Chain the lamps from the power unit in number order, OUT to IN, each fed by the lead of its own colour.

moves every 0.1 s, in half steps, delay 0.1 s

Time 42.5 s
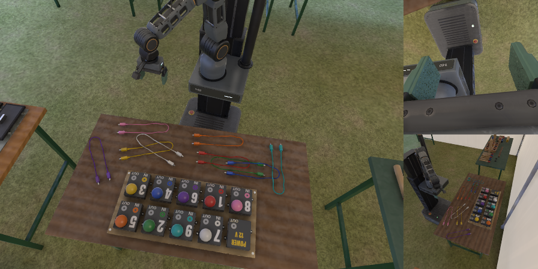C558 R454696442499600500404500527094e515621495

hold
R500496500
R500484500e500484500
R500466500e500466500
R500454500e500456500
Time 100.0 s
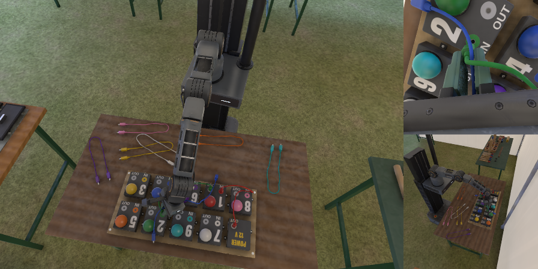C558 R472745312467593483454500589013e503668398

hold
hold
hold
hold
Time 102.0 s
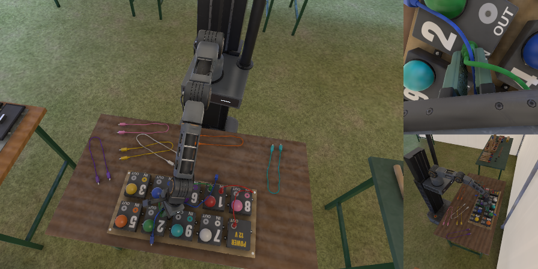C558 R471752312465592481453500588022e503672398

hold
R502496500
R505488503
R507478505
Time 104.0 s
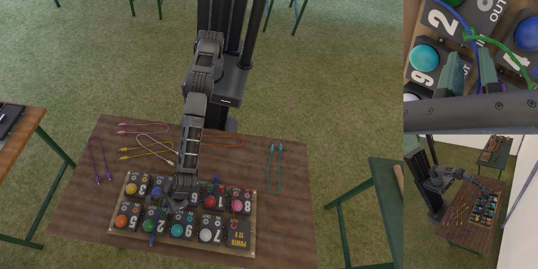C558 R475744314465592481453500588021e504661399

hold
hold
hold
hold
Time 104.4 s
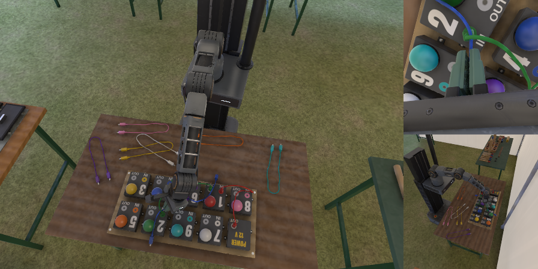C558 R475744314465592481453500588003e504661399

hold
hold
R510488512504498501500
R522476525506496499500
R535458540509496498500
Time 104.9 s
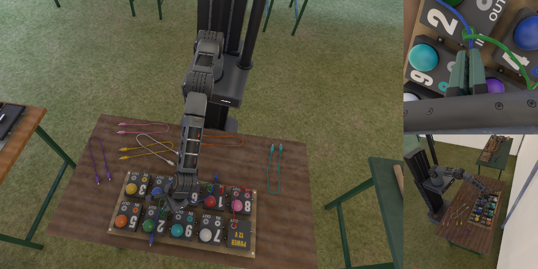C558 R476742316465592483452499588003e505656399

R543448549511494498500
R546438548510492500500
R547432540506492499500
R545426529502490500500
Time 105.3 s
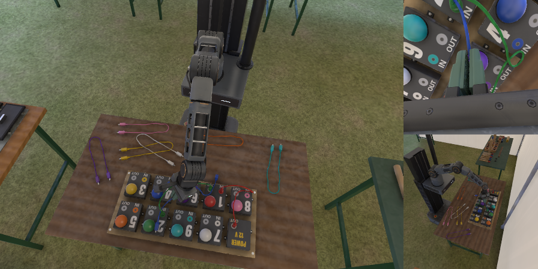C558 R485731325467593486448494585003e510639405

R542422523500486500500
R541420518498484502500
R540420514494486501500
R538420512494486501500
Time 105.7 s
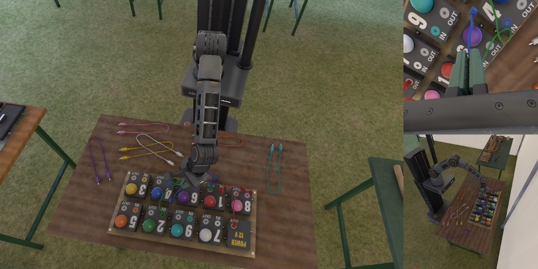C558 R494714330468593482440495580003e514625414

R538418514492486500500
R538418514492484500500
R538418516492484500500
R537420518491486502500
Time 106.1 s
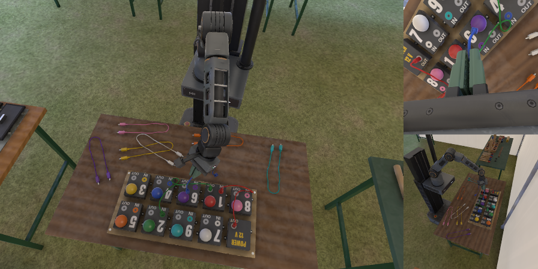C558 R502697333470591473431499572003e517614425

R535420521489486502500
R531420527490486500500
R527424536490488500500
R516432550491490502500
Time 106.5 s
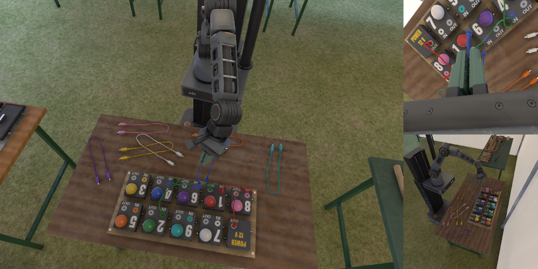C558 R510680338473589463424504565003e519605438

R504442562495490503500
R485458573
R468476577502500500500
R453494574505504503500
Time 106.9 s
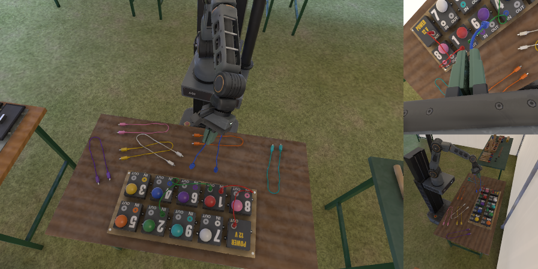C558 R509669352473587458420505560003e517598455

R444508566507506504500
R449514553508508502500
R462510537506506501500
R480504518504504501500
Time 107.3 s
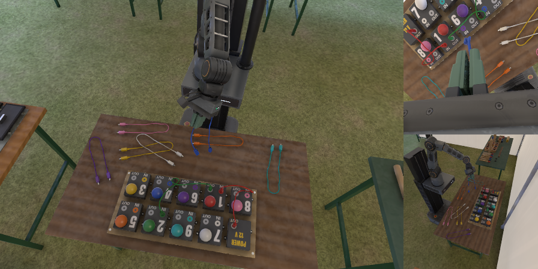C558 R499670365471588463423501564003e516597463

hold
R500500500
R500500500
hold
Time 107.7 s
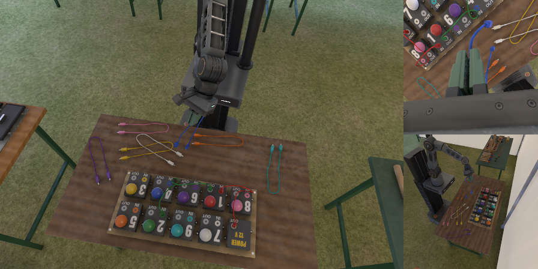C558 R497670366470588464424500565003e516597463

hold
hold
hold
hold
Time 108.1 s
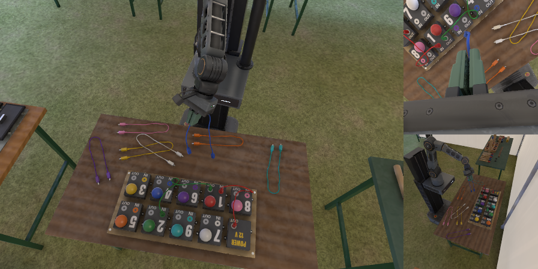C558 R497670366470588464424500564003e516597463

hold
hold
hold
hold
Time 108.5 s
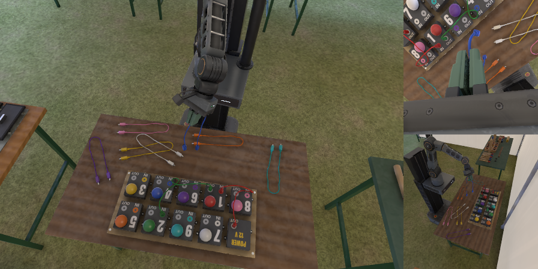C558 R497670366470588464424500564003e516597463

hold
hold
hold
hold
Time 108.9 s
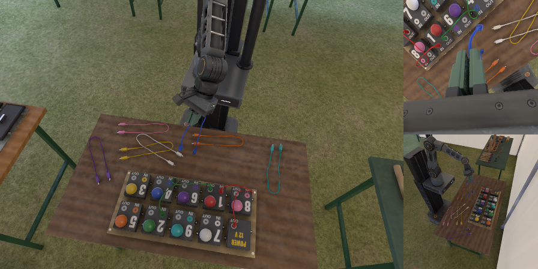C558 R497670366470588464424500564003e516597463

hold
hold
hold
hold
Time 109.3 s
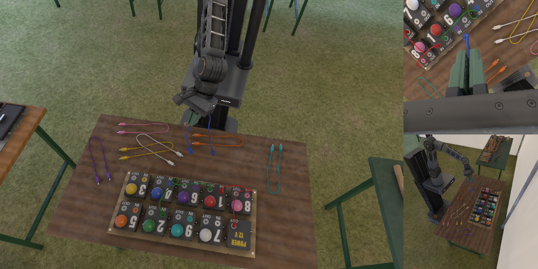C558 R497670366470588464424500564003e516597463

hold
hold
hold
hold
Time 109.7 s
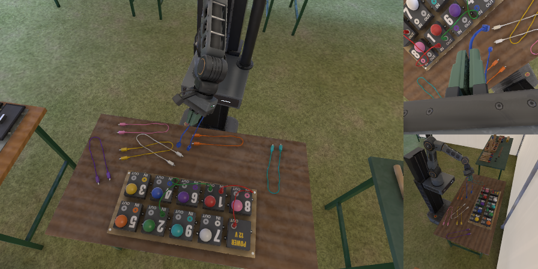C558 R497670366470588464424500564003e516597463

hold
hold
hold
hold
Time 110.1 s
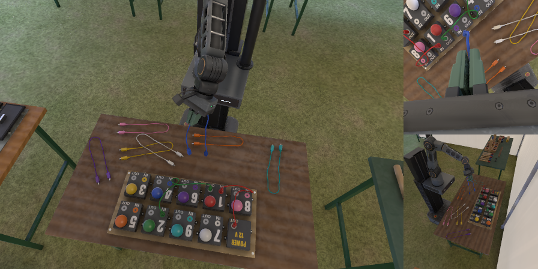C558 R497670366470588464424500564003e516597463

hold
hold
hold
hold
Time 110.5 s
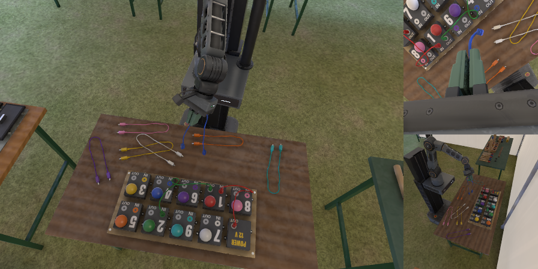C558 R497670366470588464424500564003e516597463

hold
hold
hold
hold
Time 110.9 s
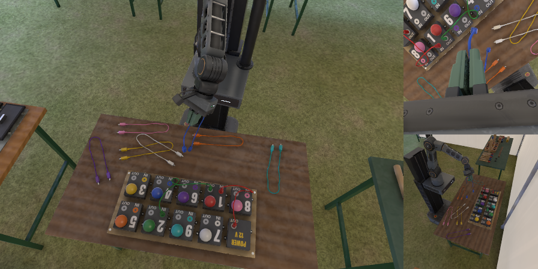C558 R497670366470588464424500564003e516597463

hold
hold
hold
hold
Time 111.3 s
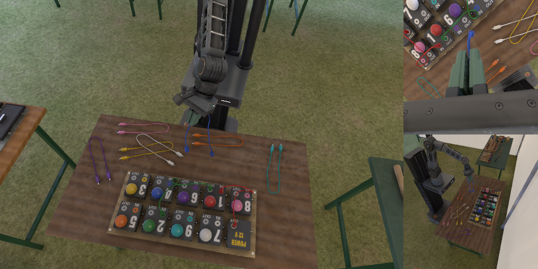C558 R497670366470588464424500564003e516597463

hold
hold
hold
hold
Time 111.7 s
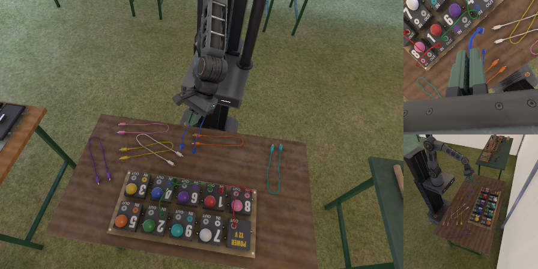C558 R497670366470588464424500564003e516597463

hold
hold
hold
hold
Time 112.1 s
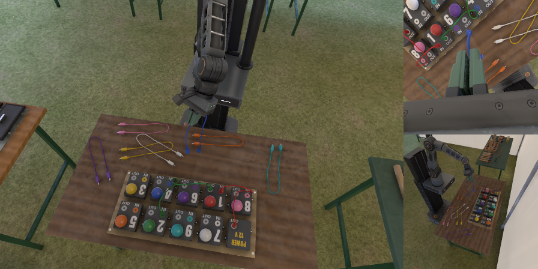C558 R497670366470588464424500564003e516597463

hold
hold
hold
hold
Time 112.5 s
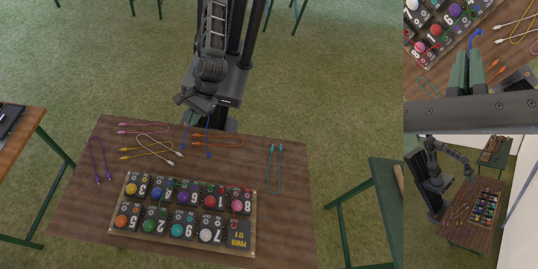C558 R497670366470588464424500564003e516597463

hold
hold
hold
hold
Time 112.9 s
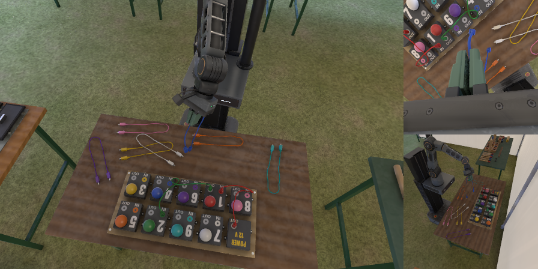C558 R497670366470588464424500564003e516597463

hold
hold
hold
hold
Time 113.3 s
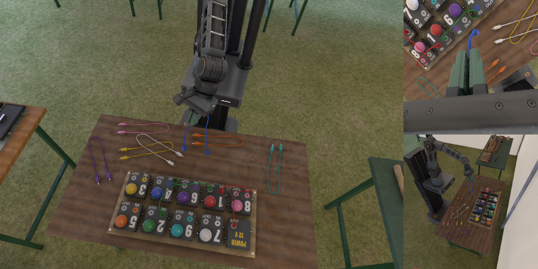C558 R497670366470588464424500564003e516597463

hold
R500518502502502502500
R502540502505504503500
R508564502509506504500
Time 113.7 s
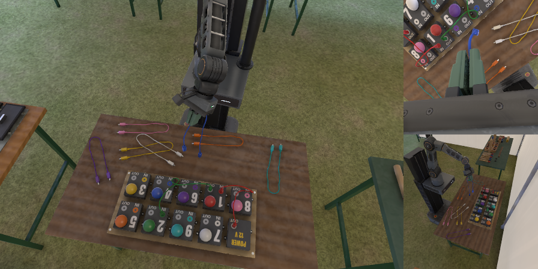C558 R497673367469588465424499565003e516597461

R516580503511506504500
R526584501509502504500
R537580499507498505500
R547574499505496505500
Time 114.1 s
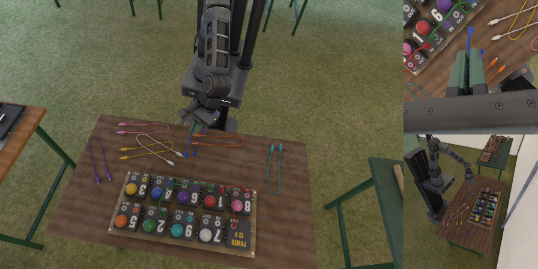C558 R501689367465590473426492567003e517600450

R553570498505494505500
R556568497504492503500
R558568495502492502500
R558566495502492502500
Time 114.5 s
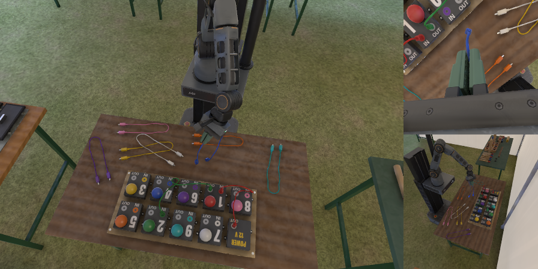C558 R513704366463589474424487563003e523604440

R558566497502490502500
R558566495500490502500
R558566495498492502500
R558566495498492500500
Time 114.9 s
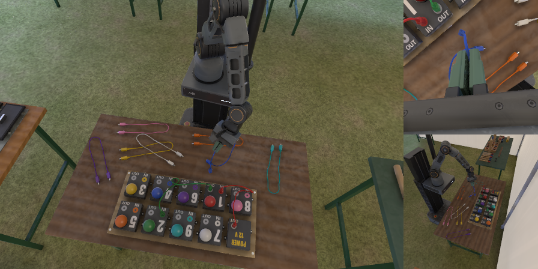C558 R525719365463588472420485558003e530611431

R558568495498492500500
R558568495496492497500
R558568497496494497500
R558566497497494495500
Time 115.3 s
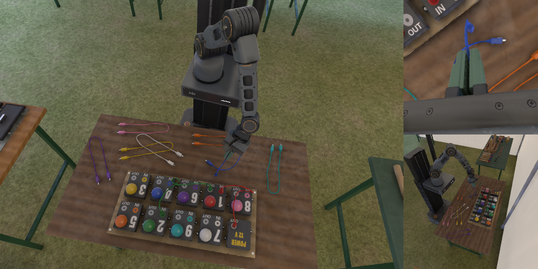C558 R538733364465588468417486554003e539620423

R558566495495494495500
R558566493495494493500
R562566494495492493500
R564564495494492491500
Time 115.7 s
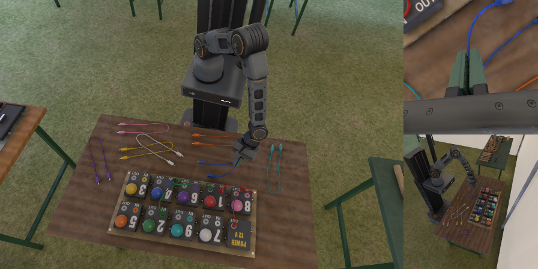C558 R550748363470588464414491551003e548632417

R562560496494494491500
R552548496494496491500
R537534497495498493500
R519518498
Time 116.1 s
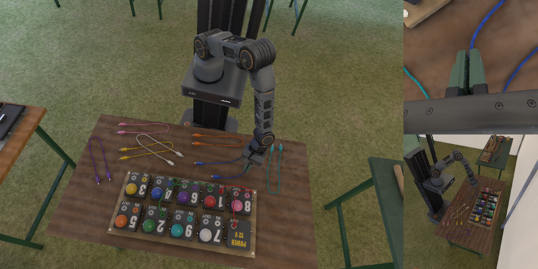C558 R562760362476588459412498548003e555641415

hold
hold
hold
hold
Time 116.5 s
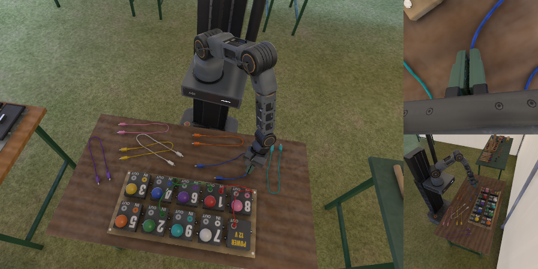C558 R564761362477588459412500548003e555642415

hold
R500500500500500500520
hold
hold
hold
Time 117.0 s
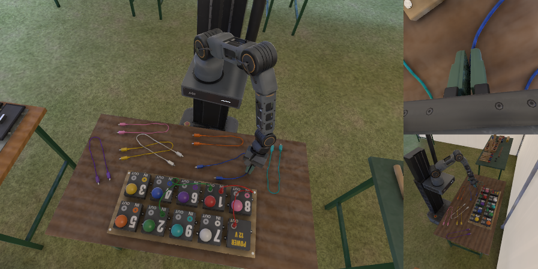C558 R564761362477588459412500548014e555642415

hold
hold
R500494500500500498533
R500472500498500498500
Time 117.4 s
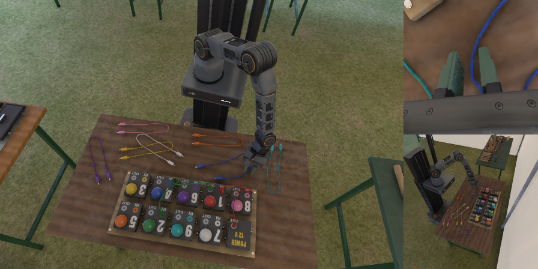C558 R564761362477588459412500548027e555641415

R496446501495496497500
R477422504494478499500
R452410507496460499500
R426410512500450500500
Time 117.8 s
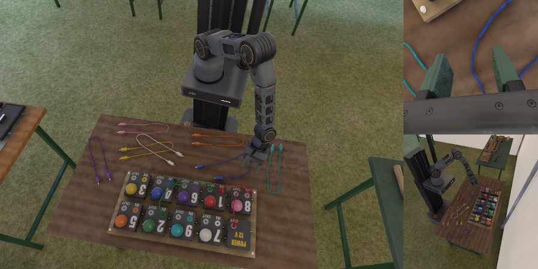C558 R561748362483587454407502538056e547627420

R411418517502450502500
R400428519503452505500
R396436518505456505500
R401452515505462507500
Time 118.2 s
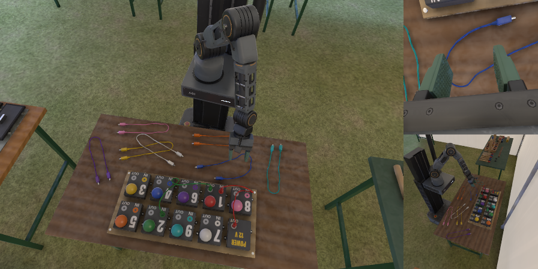C558 R542731366499588452400501503056e529611430

R412464513506470511500
R416474512505472513500
R414478511509472516500
R412484513511474518500
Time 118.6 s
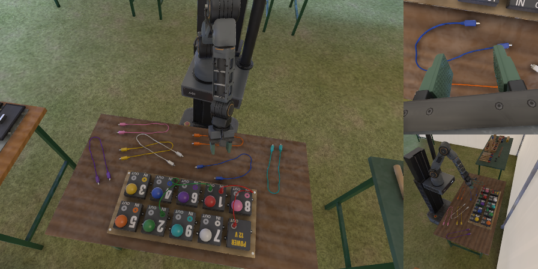C558 R523723368503590456402493479056e518606436

R407486514512474523500
R397488514516470530500
R387490514519466536500
R389494513523466539500
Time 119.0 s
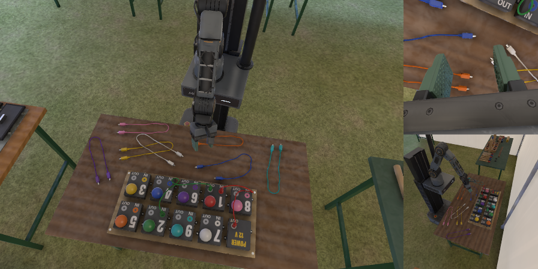C558 R502720372495594466412480457056e511605439

R396498512525466540500
R404502509525468540500
R411506509525470540500
R415510506524470542500
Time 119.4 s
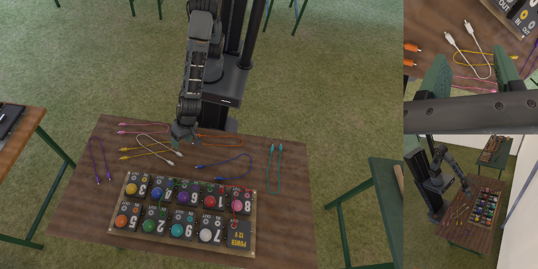C558 R481720375475594479433467433056e506607436

R420512504526470542500
R424516505527470540500
R426520504527468538500
R428526502527468538500
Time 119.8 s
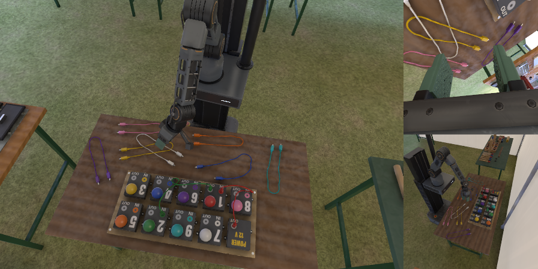C558 R463723377451587489461467414056e502612429

R432530503527468538500
R434534503525466538500
R432536503525466538500
R430542502525464536500
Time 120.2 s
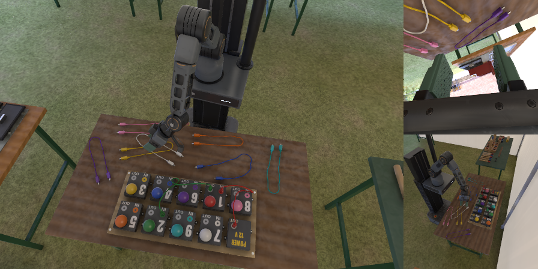C558 R448729378432572490491478403056e496621421

R428546504524462535500
R425550505520460535500
R427552506515464529500
R435546507508480520500
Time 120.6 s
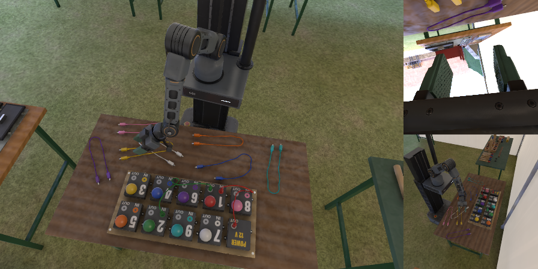C558 R432738379419555480521496402056e485633416

R450536506502494511500
R475520503
hold
hold
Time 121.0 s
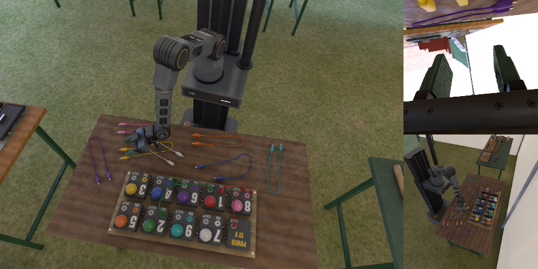C558 R423744380416550477526500404056e480639415

hold
hold
R488522498500500500471
R475544495
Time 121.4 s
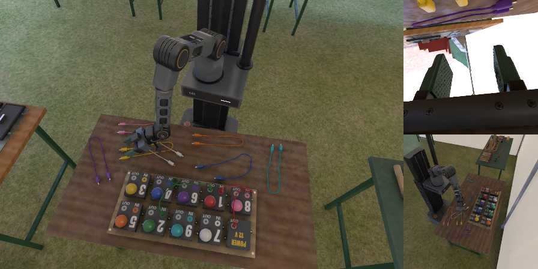C558 R423745380416550477526500404056e479640415

R469554494
R471550492500502500500
R480548496
R488544498
